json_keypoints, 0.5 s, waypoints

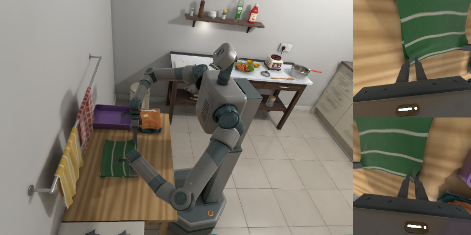R 502 -143 34, 2 33 -94, -12 -94 -33, 18. L 534 121 33, -6 -33 -94, -10 -94 33, 18. Base. Camera 639 980 1238, -26 -72 -65, -96 23 13
{"right": {"points": [500.3, -182.9, 146.7, 504.7, -125.3, 39.8, 500.0, -160.8, 27.2]}, "left": {"points": [541.5, 160.5, 146.6, 532.0, 103.6, 39.7, 535.9, 139.2, 27.1]}, "base": [0.0, 0.0, 0.000]}

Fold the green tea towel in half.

{"right": {"points": [496.0, -195.5, 157.5, 500.9, -155.5, 42.8, 496.3, -192.6, 36.0]}, "left": {"points": [541.0, 173.2, 157.4, 536.3, 133.7, 42.6, 540.7, 170.9, 35.9]}, "base": [0.1, 0.2, 0.000]}
